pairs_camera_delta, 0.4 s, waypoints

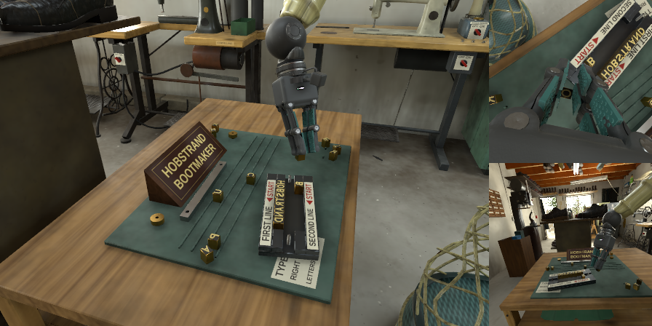R 128 -37 722, 18 98 3, -94 18 -28, 17. Base. Camera 432, 0 -86 -50

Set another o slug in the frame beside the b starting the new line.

position x=-20 y=+51 z=-72 rotation rx=-0.4 ry=+21.1 rz=+12.7 grip=-6 | base forward=+0 left=+0 turn_left=+0.0
